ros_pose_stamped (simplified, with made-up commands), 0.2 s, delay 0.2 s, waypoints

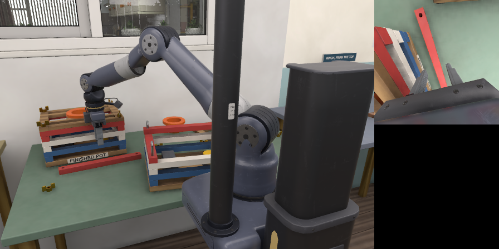R 531 378 114, -1 0 -100, -100 -8 1, 49. Base. Camera -546 417 549, 88 -33 -34, -35 -94 0
pose: {position: {x: 0.5305, y: 0.3777, z: 0.1144}, orientation: {x: 0.737, y: -0.676, z: -0.002, w: 0.002}}
gripper: {position: 0.0486}
base: {forward: 0.0000, left: 0.0000, turn_left: 0.000}

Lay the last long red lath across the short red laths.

pose: {position: {x: 0.5306, y: 0.3778, z: 0.0750}, orientation: {x: 0.736, y: -0.676, z: -0.002, w: 0.002}}
base: {forward: -0.0003, left: 0.0004, turn_left: 0.000}
